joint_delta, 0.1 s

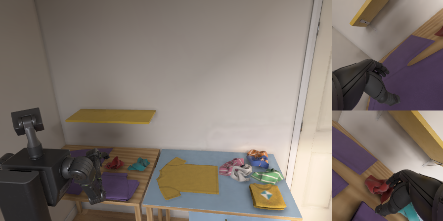R joints 20 -1 -23 104 -15 -77 25, 573 -77 926, 24 -1 -97, 97 -5 24, 57, tips 13 4 105, 18 74 106, 3 75 105, -10 75 102, -23 76 91. L joints 5 14 -3 123 1 -78 17, 508 246 925, 23 4 -97, -96 -15 -24, 57, tips 13 -4 105, 18 -74 106, 3 -74 105, -10 -75 102, -23 -76 91. Torso joints 760. Base. Camera -875 -821 1906, 92 16 -36, 15 -99 -5

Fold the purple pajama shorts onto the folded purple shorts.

R499500500501499499500500t500500500i500500500m500500500r500500500l500500500 L499500501501500500500500t500500500i500500500m500500500r500500500l500500500 B551518504
